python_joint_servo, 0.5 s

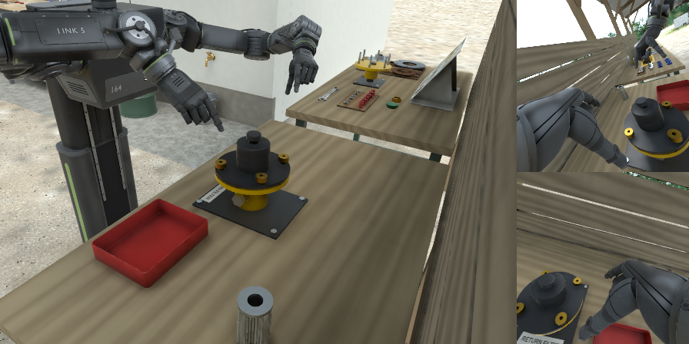R joints 120 59 -107 131 74 -62 100, 465 -129 279, 2 45 -89, 97 -21 -9, 61, tips 13 -11 103, 13 89 104, 5 37 63, -9 34 56, -18 33 50. L joints 65 57 -50 101 110 -57 -16, 530 156 278, 0 -45 -89, -58 73 -37, 61, tips 13 11 103, 13 -89 104, 5 -37 63, -9 -33 56, -18 -32 50. Torso joints 756. Base. Camera 906 -682 572, -42 75 -51, 86 51 4
right.servo_j([2.087, 1.037, -1.870, 2.285, 1.293, -1.079, 1.743])
right.gripper.move(0.061)
right.move_thumb(0.013, -0.011, 0.103)
right.move_index(0.013, 0.089, 0.104)
right.move_middle(0.005, 0.037, 0.063)
right.move_ring(-0.009, 0.034, 0.056)
right.move_little(-0.018, 0.033, 0.050)
left.servo_j([1.127, 1.001, -0.876, 1.766, 1.926, -0.987, -0.281])
left.gripper.move(0.061)
left.move_thumb(0.013, 0.011, 0.103)
left.move_index(0.013, -0.089, 0.104)
left.move_middle(0.005, -0.037, 0.063)
left.move_ring(-0.009, -0.033, 0.056)
left.move_little(-0.018, -0.032, 0.050)
torso.move(0.756)
base.move(0.000, 0.000, 0.000)

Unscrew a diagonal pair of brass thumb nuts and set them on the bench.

right.servo_j([2.089, 1.041, -1.866, 2.284, 1.325, -1.094, 1.750])
right.move_thumb(0.013, -0.010, 0.103)
right.move_middle(0.005, 0.036, 0.063)
right.move_little(-0.017, 0.033, 0.051)
left.move_thumb(0.013, 0.010, 0.103)
left.move_middle(0.005, -0.036, 0.063)
left.move_little(-0.018, -0.033, 0.050)
